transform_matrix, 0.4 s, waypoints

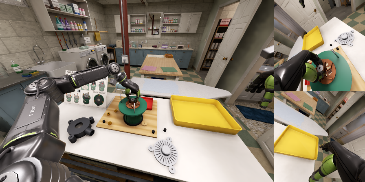R 577 -239 1209, -1 0 -100, 100 -4 -1, 96, tips 15 -12 123, 21 106 124, 4 106 125, -13 107 122, -28 104 102. L 500 283 1055, 0 2 -100, -45 89 2, 17, tips 15 -30 124, 24 -61 125, 6 -62 125, -10 -40 60, -21 -40 55. Base. Camera 102 42 1424, 74 39 -55, 47 -88 0
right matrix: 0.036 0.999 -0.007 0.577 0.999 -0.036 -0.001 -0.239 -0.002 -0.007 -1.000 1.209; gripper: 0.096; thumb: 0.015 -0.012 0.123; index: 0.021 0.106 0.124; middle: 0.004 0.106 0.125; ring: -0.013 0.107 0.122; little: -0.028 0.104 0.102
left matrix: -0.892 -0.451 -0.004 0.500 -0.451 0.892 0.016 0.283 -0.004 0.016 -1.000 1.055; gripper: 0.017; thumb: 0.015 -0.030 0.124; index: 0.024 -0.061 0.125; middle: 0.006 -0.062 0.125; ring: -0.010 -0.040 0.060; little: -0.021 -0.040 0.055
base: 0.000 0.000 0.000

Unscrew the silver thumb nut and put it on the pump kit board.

right matrix: 0.036 0.999 -0.007 0.578 0.999 -0.036 -0.002 -0.239 -0.002 -0.007 -1.000 1.209
left matrix: -0.383 -0.924 -0.008 0.500 -0.924 0.383 0.017 0.282 -0.012 0.014 -1.000 1.054; gripper: 0.002; thumb: 0.017 -0.051 0.117; index: 0.022 -0.054 0.122; middle: 0.005 -0.052 0.120; ring: -0.010 -0.041 0.057; little: -0.021 -0.041 0.051
